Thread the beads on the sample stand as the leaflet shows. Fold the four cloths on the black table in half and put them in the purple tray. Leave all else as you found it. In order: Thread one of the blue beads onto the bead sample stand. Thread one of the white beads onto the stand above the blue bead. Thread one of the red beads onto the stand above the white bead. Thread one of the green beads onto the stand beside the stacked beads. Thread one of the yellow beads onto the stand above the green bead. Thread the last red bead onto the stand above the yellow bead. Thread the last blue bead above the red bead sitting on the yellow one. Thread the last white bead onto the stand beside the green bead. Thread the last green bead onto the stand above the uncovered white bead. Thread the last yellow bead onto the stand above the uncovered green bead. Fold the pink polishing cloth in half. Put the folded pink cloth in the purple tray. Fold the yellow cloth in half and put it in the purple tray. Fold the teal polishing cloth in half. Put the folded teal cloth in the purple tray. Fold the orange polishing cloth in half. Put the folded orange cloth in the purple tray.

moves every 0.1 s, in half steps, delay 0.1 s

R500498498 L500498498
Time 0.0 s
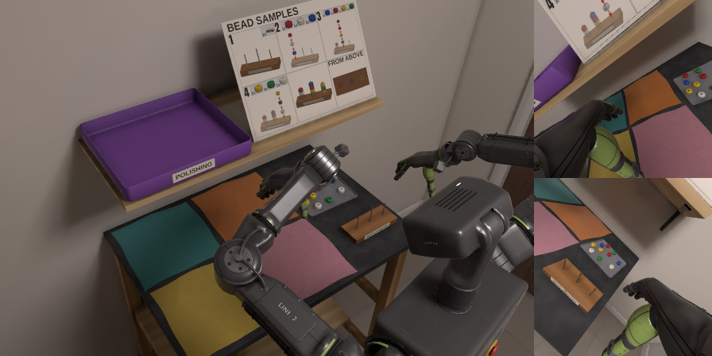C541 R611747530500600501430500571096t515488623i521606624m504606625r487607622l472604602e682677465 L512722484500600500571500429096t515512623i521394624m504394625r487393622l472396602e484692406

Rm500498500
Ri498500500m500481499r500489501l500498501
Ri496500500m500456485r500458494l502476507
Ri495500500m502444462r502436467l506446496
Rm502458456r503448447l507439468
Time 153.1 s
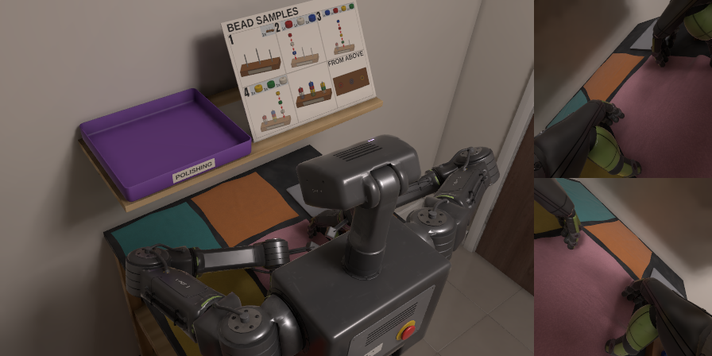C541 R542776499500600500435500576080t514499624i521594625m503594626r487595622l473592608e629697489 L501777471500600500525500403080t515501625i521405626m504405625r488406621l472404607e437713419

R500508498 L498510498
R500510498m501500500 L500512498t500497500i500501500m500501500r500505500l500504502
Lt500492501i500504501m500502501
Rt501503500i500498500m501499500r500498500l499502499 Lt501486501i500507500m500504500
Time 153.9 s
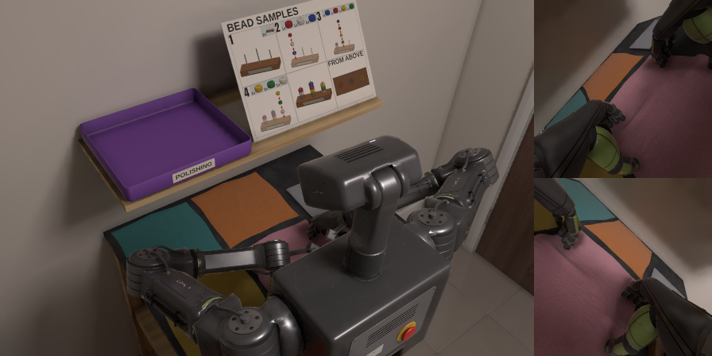C541 R542776499500600501435499576079t515499624i521592625m504594624r487591622l473590609e628698490 L501777471500600500526500403065t514493625i521414626m504412625r488411621l472409609e437713420

Rt501529499i500486501m501491501 Lt503479497i500511499m500507500r500508500l500507500
Rt502531497i500485500m500490500r500498500l500499500 Li499510498m500507499r500512500l500509500
Rt502527496i500485499m500489499r500496500l500496500 Lt499508501i499503499m500503500r500506500l500505500
Rt501515497m500490499r500492500l500492500 Lt499519502i500495500m500495500r500496500l501499501
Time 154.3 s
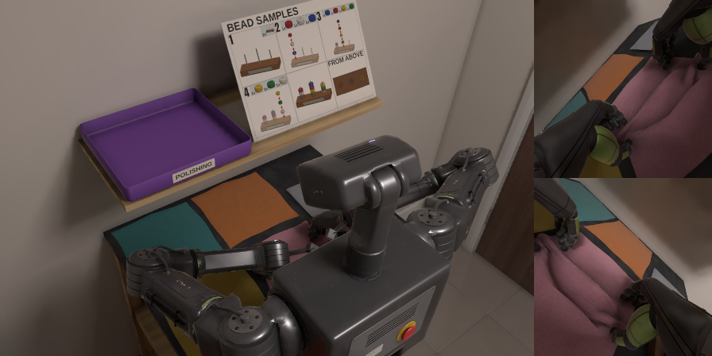C541 R542776499500600501435499576047t515523624i521585626m504586625r487586622l473588609e628698490 L501777473500600502525502403030t517467622i521423625m504422624r488421621l472418609e437713420

R505510495498500498500t500501500i499487499m500491500r500488500l500489500 Lt499525502i500490500m500489501r500489500l500491500
Rt499495501r500489500l500490500 Lt499526502i500488501m500489501l501494500
Rt499493502i500490500r500492500l500493500 Lt499527501i500488500m500491501
Rt499494501m500498500l500496500 Lt498527500m500493501l500498499
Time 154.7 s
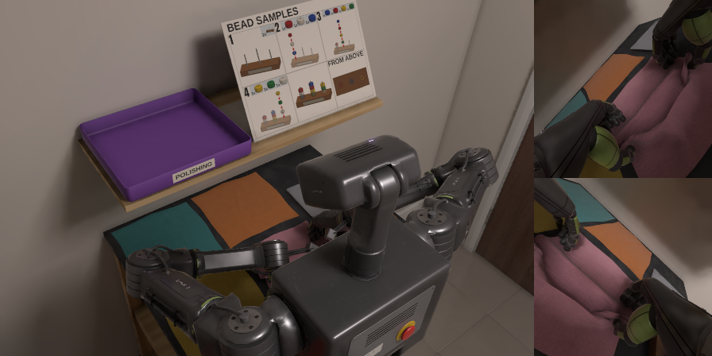C541 R542776500498600502435498576036t516528623i521582626m504576625r487573622l473575609e628698489 L501777473500600501526501403052t517480624i521411626m504413625r488412621l473412609e437713420

Rt500494501r500498500 Lt498528499i500499500m500494500
Ri500492499l500498500 Lt498527498i500502500
Rt500495501r500499500 Lt499525497
Rt500495501m500501500 Lt499514499i500501500r500503500l499499499
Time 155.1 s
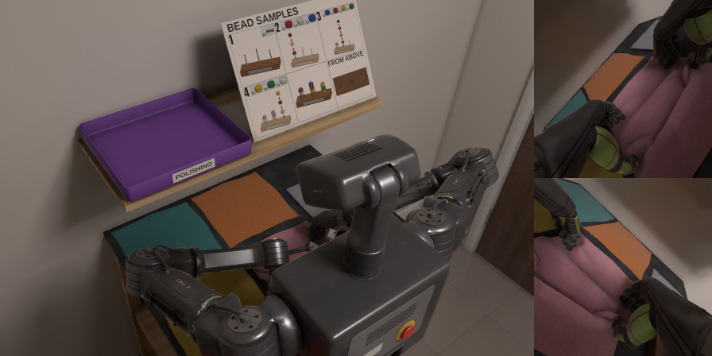C541 R542776500498600502435498576037t516526623i522581625m504575625r487571622l473572610e628698489 L501777472500600500526500403077t515502623i521411625m504409624r488411621l473413610e437713420

Rt500492502i499496500m500503501r500504500l500504500 Lt501483501i499507500m500504500r500504500l499501499
R505508493t499486502i499502501m500508501r500511500l500511501 Lt502458499i499517500m500510500l499500499
Rt499482501i500505500m500510500r500513500l500514500 Lt504445492i499525498m500515499
Rt500481501i500506500m500510500r500512500
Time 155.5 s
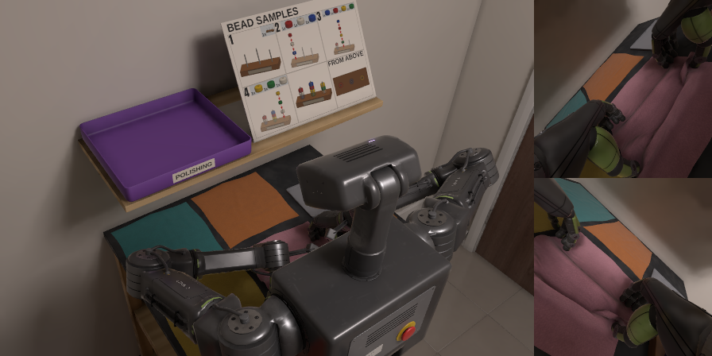C541 R542776499499600501435498576041t515524624i521582626m504579625r487577622l472580610e628698489 L501777471500600501525501403064t514494624i521416625m504414624r488415621l473417611e437713420

Rt500481500m500508500l500506499 Lt504465490i500519497m500512499r500509500l499505498
Rt500480500i500504500m500506501 Lt500493498i500516497m500512499r500516500l499512498
Rt500480500i500505500m500505501 Lt498508505i500511499m500509501r500516500l500513498
Rt500483499m500505500 Lt498514507i500507500r500511500l500509499
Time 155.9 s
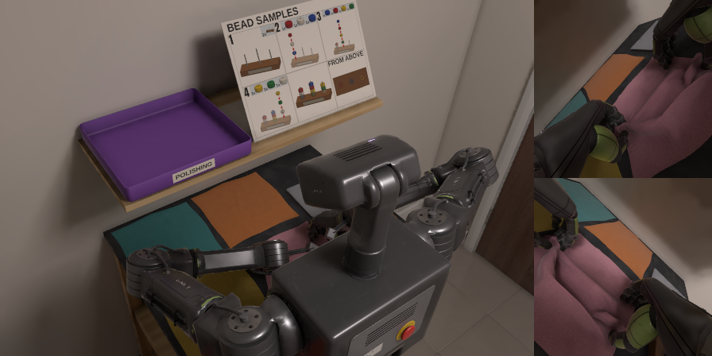C541 R542776499499600501435499576060t515510624i521584626m504585625r487587622l472589609e628698489 L501777473500600502526502403007t517453616i521430624m504430623r488426622l472426610e437713420

Rm500505501 Lt499512505m500502501r500507500l500506500
Rt500501500i499500500m500500501r500498500l500498500 Lt499508503
Rt500506501i500499500m500498501 Lt499509502i500502500m500496501r499497501l500498501
Rt500508501i500498500m500497501 Lt499517502i500493500m500488501r499488501l500487501
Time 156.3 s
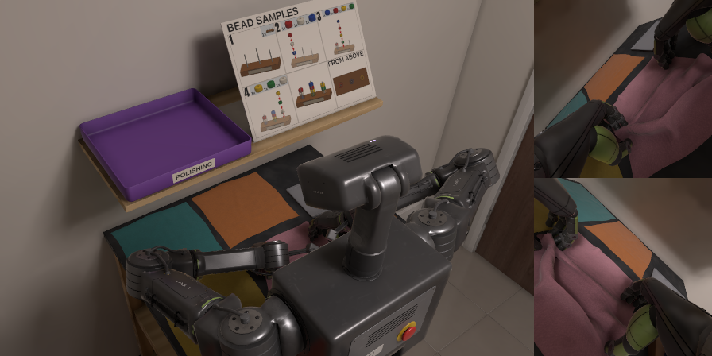C541 R542776499499600501435498576073t515499624i521586626m504587625r487586622l472587610e629698489 L501777472500600502526502403020t516466623i521429625m504433624r488435622l472433609e437713419

R502508498t500507501 Lt499524502i500487500m500484501r500486500l499482500
Lt500525501i500486500m500486500r501488500l501487499
Rt500506500 Lt500526501i500487500m500488500r500490499l501492499
Lt500526500i499492500m499491500
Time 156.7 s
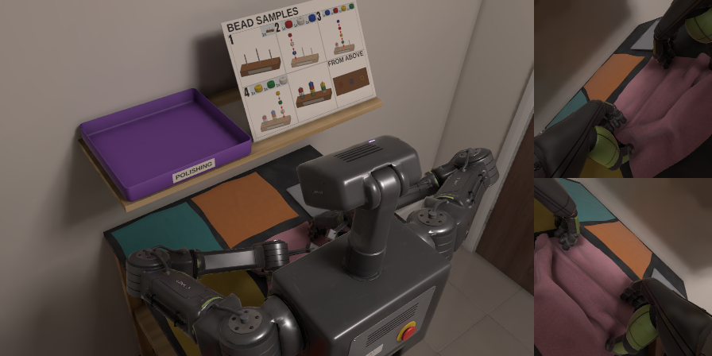C541 R542776499499600501435498576070t515501624i521585625m504586625r487585622l472587609e628698489 L501777472500600501526501403043t516476623i521418625m504419625r488420622l472416610e437713419

Rt500506500 Lt500526500
Rt500507500 Lt499525500i500501500
Rt501515500i500493500m500496500r500495500l500495500 Lt499523499i500503500m500498501
Rt502528498i499486499m500493499 Lt500503501m500501501r500503500l500503500
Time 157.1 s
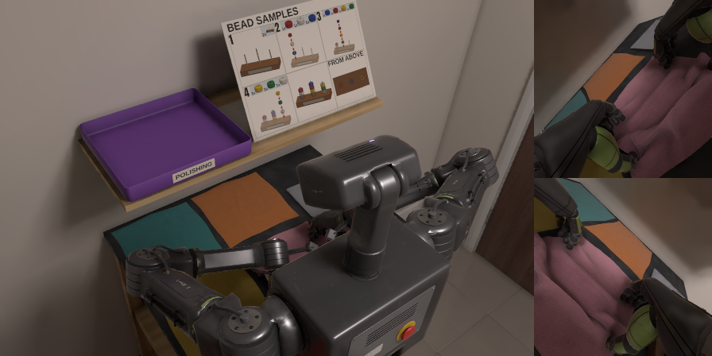C541 R542776499499600501435498576066t515504624i521585625m504586625r487585622l472586609e628698489 L501777473500600501526501403060t516488624i521413625m503412625r487415621l473413609e437713420

Rt502532496i499483498m500490499r500495500l500495500 Lt500487499i500507500m501505500
Rt502524497i500486498r500495500l500496500 Lt502470496i500513499m501509499
Rt501513498i500490499m500493500r500491500l500492500 Lt503459490i500518498m501514498
Rt500499501i500492500m500493501r500489500l500490500 Lt503466492m500513499r500503500l500502500
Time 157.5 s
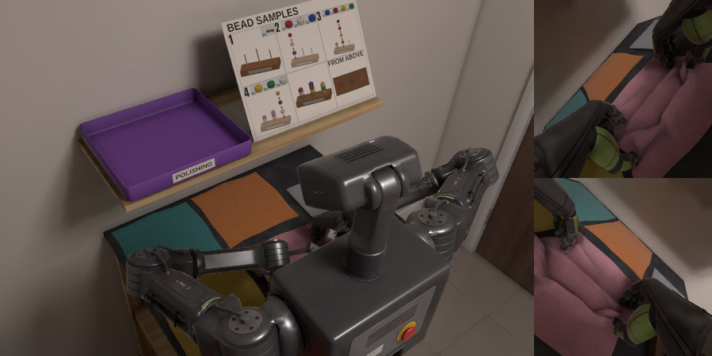C541 R542776499499600501435499576028t517532622i521574624m504576624r487578622l472579609e628698490 L501777471500600500525500403048t515482624i521422625m504415624r487418622l473416609e437713420

Rt499495501i500494500m500496500r500493500l500493500 Lt501484497m500510500r500509500l500508500
Rt499490502i500501501m500502501r500503500l500503500 Lt499505504i500506500m500506501r500511500l500511500
Rt499484502i500509501m500508501r500511500l500511500 Lt498511505r500510500l500510500
Rt499483502i500511501m500509501r500512500l501512500 Lt499510504m500505501r500507500l500507500
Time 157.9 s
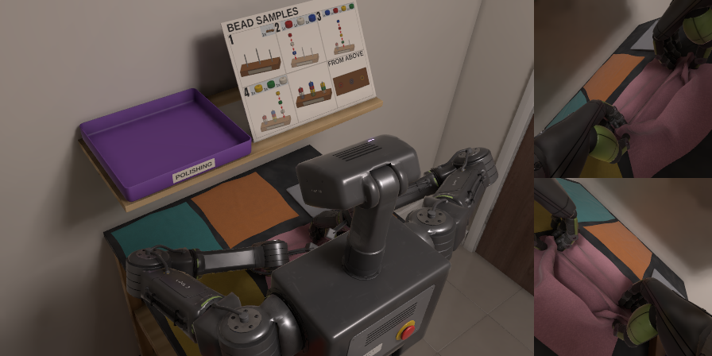C541 R542776499499600501435498576031t516527623i521572625m504574625r487572622l472574610e628698489 L501777473500600502526502403016t517459620i521429624m504425624r487427622l473426609e437713420

Rt499483501i500512500m500509500r500508500 Lt499508502i500502500l500504500
Rt499483501i500512500m500508501l500503500 Lt499506501m500505500
Rt500483501i501510500m500506501 Lt499505501i500498501r500502500
Rt500483500i501507500m500505501 Lt500505502l500501500
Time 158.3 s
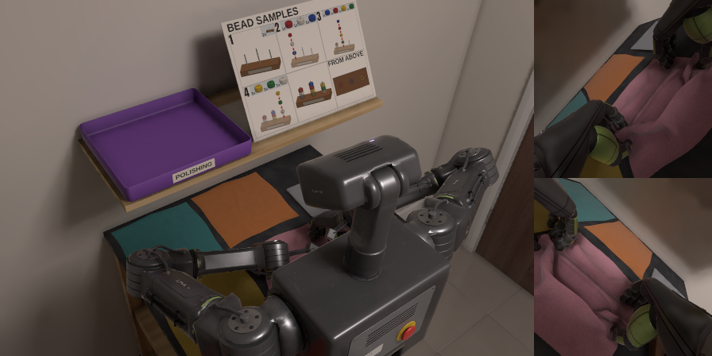C541 R542776499499600501435499576048t515519624i521583625m504581625r487582622l473584610e628698489 L501777473500600502525502403024t516467622i521431624m504425625r487433622l473431609e437713420

Rt500482500i500501500 Lm500504500
Rt500483499i500497500 Lt499506501
Rt500498500i500495500m500500501r500499500l500498500 Lt499507501i500497500m500503500r500498500l500499500
Rt500503500i500495500m500498500 Lt499512501i500494500m499500500r500493500l500494500
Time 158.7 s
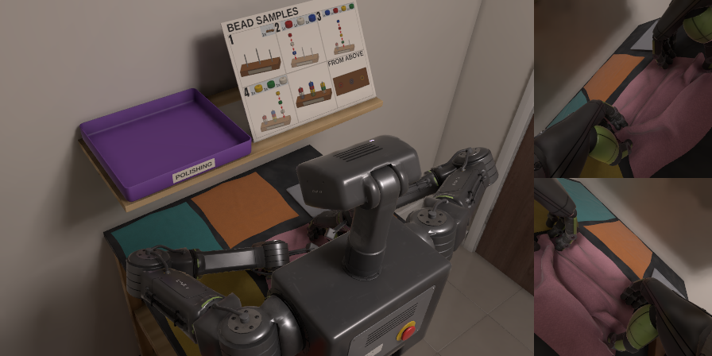C541 R542776499500600501435499576062t515507624i521586625m504582625r487582622l472584610e628698490 L501777473500600502525502403024t516467623i521431625m504425625r487434622l472432609e437713420

Rt500504500i500495500 Lt499517501i500490500m500496500r500488500l500489500
Rt500505500 Lt500518501i500491500m500495500r500488500l500489500
Rt500502500i500499500m500500501r500497500l500498500 Lt500519502i500491501m500495501l500491500
Rt500513500i500494500m500497500r500496500l500497500 Lt500518502i500492501m500495501r500496500
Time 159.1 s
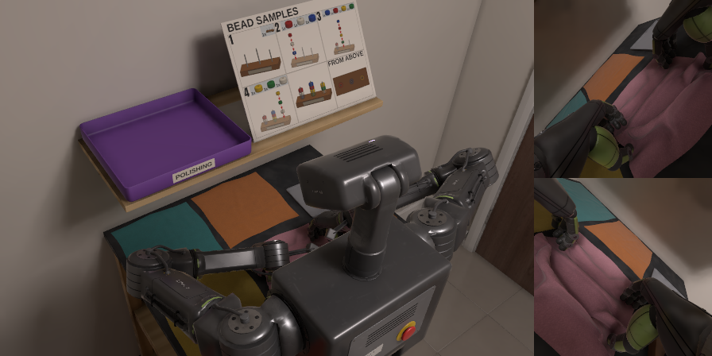C541 R542776499499600501435499576061t515507624i521583625m504583625r487581622l472582610e628698490 L501777472500600501525501403037t515475623i521424625m504423624r487422622l472420610e437713420

Rt501526497i499487499m500493499 Lt500519502m500495501
Rt502538493i499481498m500490499 Lt500519501i500494500m500495501
Ri499482498m500490499r500497500l500497500 Lt500520501i500496500
Rt501516496i500485497m500491499r500492500l500492500 Lt500520500i500501500
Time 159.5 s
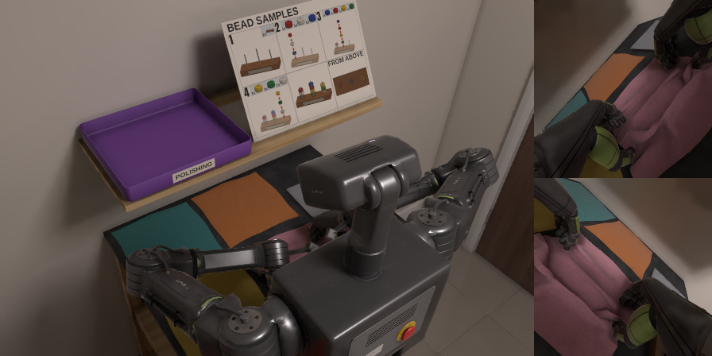C541 R542776499499600501435499576026t516534621i521575625m504575624r487578622l472579610e628698489 L501777473500600501526501403047t515480624i521417625m504420625r487419622l472417610e437713420

Rt500500501i500489498m500495500r500493500l500493500 Lt500511501i500505500m500501500r500502500l500502500
Rt499487505i500497500m500501501r500499500l500499500 Lt499500500i500502500r500504500l500504500
Rt499477505i500506501m500508501r500506500l500506500 Lt500490499i500504500m500503500
Rt499476504i500508501m500509501r500508499l501508500 Lt501483497i500506499m500505499
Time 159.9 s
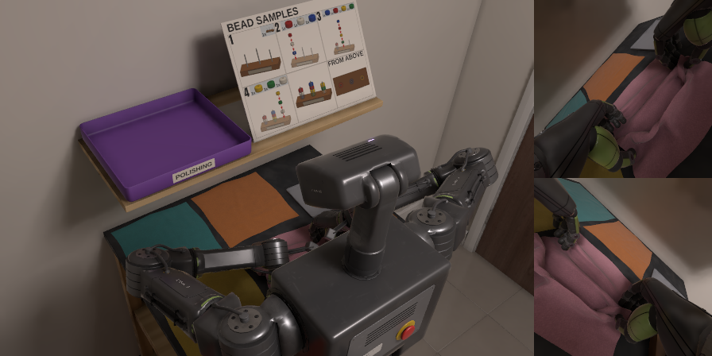C541 R542776499499600501435498576020t516536622i521571624m504570624r487572622l472574610e628698489 L501777473500600501526501403047t515481624i521419625m504419625r487422622l472420610e437713420

Rt499483502i500508501m500508501 Lt501483497i500508499m500507499
Rt499484502i500508501m500506501 Lt501488498i500505499r500502500l500502500
Rt499485501i501508501m500505501 Lt500496500m500506500r500504500l500504500
Rt499484501i501508501 Lt499503501i500502500r500505500l500505500
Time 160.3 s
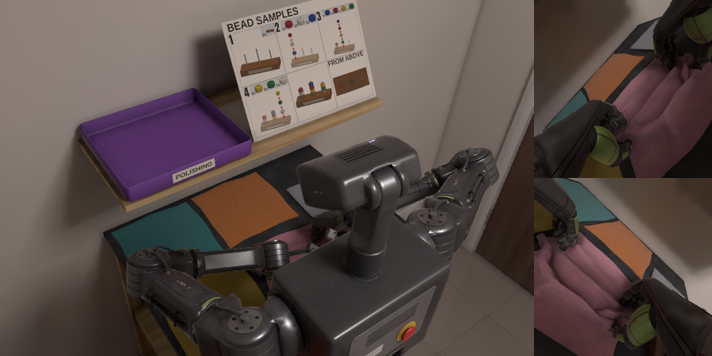C541 R542776499499600501435499576039t516522624i521576625m504578625r487579621l473581610e628698489 L501777472500600502525502403028t516467622i521424624m504423624r487425622l472423610e437713420

Rt499484501i501508501 Lt499505502i500500501
Rt499486501m500503502 Lt499506502l500503500
Rt500500501i500501500m500501500r500494500l500494499 Lt499506502l500501500
Rt500509499i500496499m500498500 Lt499510501m500502500r500498500l500498500
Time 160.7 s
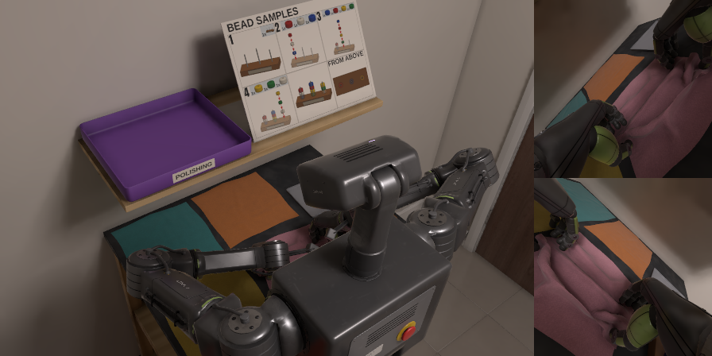C541 R542776499499600501435499576048t515515624i521578626m504579625r487579621l473581610e628698489 L501777472500600502525502403029t516468623i521425625m504423625r487428622l472427610e437713420

Rt501518497i500490498m500497499 Lt499514501i500499500m500501500r500496500l500495500
Rt502525495i500487498m500494499 Lt499515502m500500501r500495500
Rt502521496 Lt499514502
Rt501508499i500496500m500494500r500497500l500497500 Lt500514502
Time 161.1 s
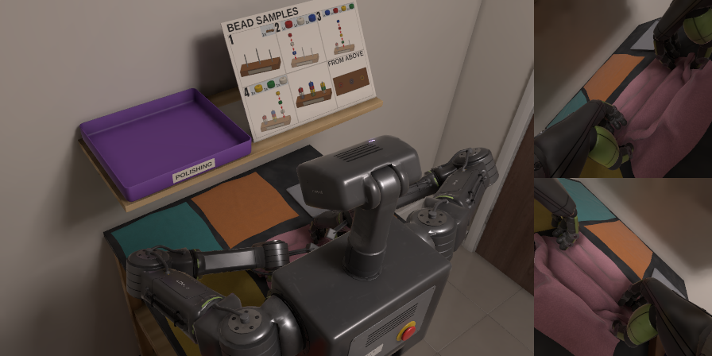C541 R542776499500600501435499576025t516533622i521568624m504578624r487573621l473575609e628698490 L501777473500600502526502403034t515473623i521425625m504424625r487424622l472422610e437713419

Rt500498501m500494501r500495500l500496500 Li500501501m500502501r500502500l501501500
Rt499494502i500502501m500496501r500498500l500498501 Lt499514502r500502500
Rt499488503i500506502m500497501r500502500l500503501 Lt499515502
Rt499485503i500508502m500498501r500505500l500505500 Li500501500
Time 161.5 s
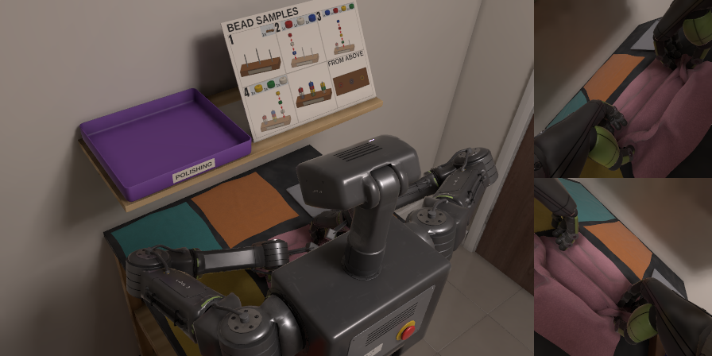C541 R542776499499600502435498576023t516533622i521567624m504577625r487570621l473572609e628698490 L501777473500600502526501403037t515477624i521425626m504425626r487425622l473423610e437713420

Rt499487502i500508501 Lt499514501
Rt499487501i500508500m500497500
Rt499488501i500507500m500496500l500501500 Lt499515501m499502500
Rt499488501i500505500 Lt499515501
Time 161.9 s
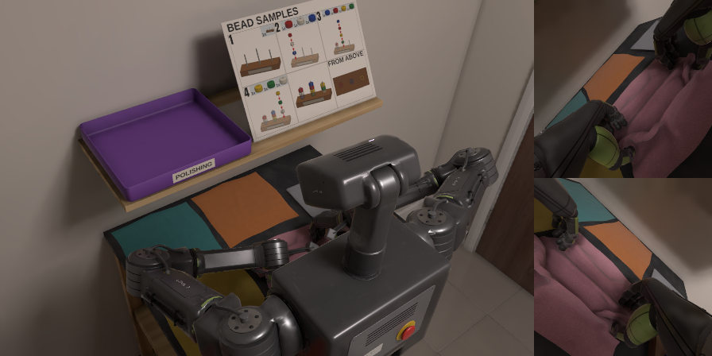C541 R542776499499600501435498576036t515524624i521575625m504576625r487574621l473576609e628698490 L501777473500600501526501403038t515478624i521426626m504425626r487425622l473423610e437713420

Rt499488501 Lt499515501
Rm500496500 Lt499515501
Rt500489501i500499500 Lt499516501
Rt500500501i500499500m500498500r500497500l500496500
Rt501507500i500496500 Lt499516501m500501500
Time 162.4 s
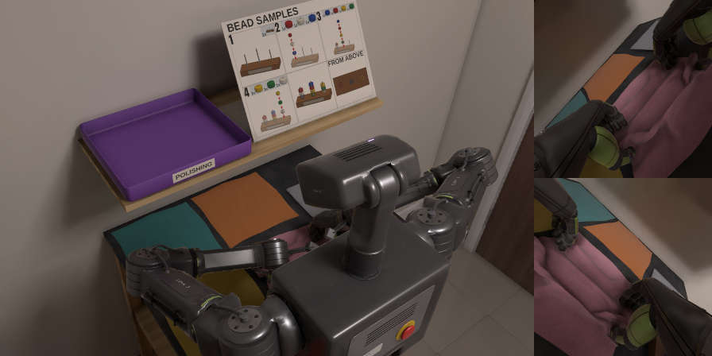C541 R542776500499600501435499576041t515520624i521577625m504576625r487574621l473577609e628698490 L501777473500600501526501403038t515479624i521426626m504426626r487425622l473423610e437713420

Rt501513498i500494499m500496499l500497500
Rr500498500 Lt499516501
R503504495t501509499i500497500l500499500 L500506488m501500499
R502494498t501505499i500500501m500496500r500498500l500498500 L500498488
